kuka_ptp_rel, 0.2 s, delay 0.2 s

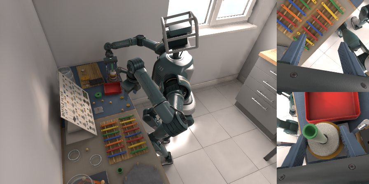R joints 77 55 -78 82 -59 85 -83, 477 -235 105, -19 59 -79, 95 31 0, 59. L joints 150 72 -106 120 -53 106 14, 302 287 342, 13 -11 -99, -64 -77 0, 59. Torso joints 333. Base. Camera 268 934 979, -1 -72 -69, -100 0 2

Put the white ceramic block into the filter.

R: PTP_REL {A1 0.29, A2 0.00, A3 0.18, A4 -1.04, A5 0.15, A6 0.89, A7 -0.64}
R: GRIP(59.7)
L: PTP_REL {A1 -0.64, A2 0.63, A3 -0.33, A4 -0.13, A5 -1.04, A6 -0.11, A7 -0.96}
L: GRIP(82.2)
